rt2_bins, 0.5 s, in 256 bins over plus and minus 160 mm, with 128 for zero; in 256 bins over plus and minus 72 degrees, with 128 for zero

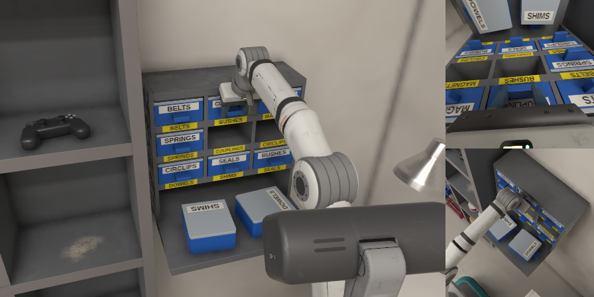R 701 -2 358, 53 0 -85, 0 100 0, 44. Base. Camera -283 381 868, 81 -29 -51, -32 -95 3

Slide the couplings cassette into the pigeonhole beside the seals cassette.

0 57 128 130 127 128 129 180 128 128 128
